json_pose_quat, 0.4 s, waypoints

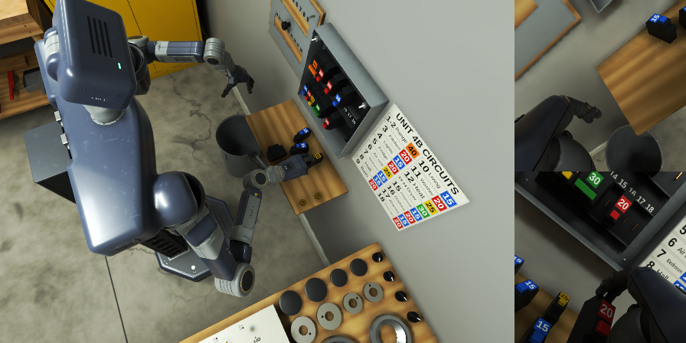R 511 -132 995, 50 1 -86, 86 2 50, 69, tips 15 7 124, 24 91 125, 6 91 125, -10 41 60, -21 40 55. L 431 258 1027, -21 0 -98, -98 3 21, 96, tips 15 12 123, 23 -104 125, 6 -106 125, -10 -40 66, -22 -39 59. Base. Camera 141 -443 1989, 20 34 -92, 90 -44 3
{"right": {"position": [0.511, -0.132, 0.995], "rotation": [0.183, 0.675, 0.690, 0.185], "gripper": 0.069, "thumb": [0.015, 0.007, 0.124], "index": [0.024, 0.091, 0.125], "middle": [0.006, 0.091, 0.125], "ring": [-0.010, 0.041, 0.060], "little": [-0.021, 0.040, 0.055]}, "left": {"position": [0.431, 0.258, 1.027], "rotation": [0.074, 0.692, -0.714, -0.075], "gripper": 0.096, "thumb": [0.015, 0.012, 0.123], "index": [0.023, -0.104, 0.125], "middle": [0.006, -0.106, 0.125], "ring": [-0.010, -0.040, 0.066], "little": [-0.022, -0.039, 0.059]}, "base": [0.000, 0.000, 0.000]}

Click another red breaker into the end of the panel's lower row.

{"right": {"position": [0.522, -0.129, 1.034], "rotation": [0.290, 0.644, 0.649, 0.284], "gripper": 0.055, "thumb": [0.018, 0.046, 0.116], "index": [0.023, 0.071, 0.124], "middle": [0.006, 0.072, 0.122]}, "left": {"position": [0.431, 0.259, 1.027], "rotation": [0.072, 0.693, -0.714, -0.074], "thumb": [0.015, 0.011, 0.123], "index": [0.023, -0.106, 0.125], "middle": [0.006, -0.107, 0.125], "little": [-0.021, -0.039, 0.059]}}
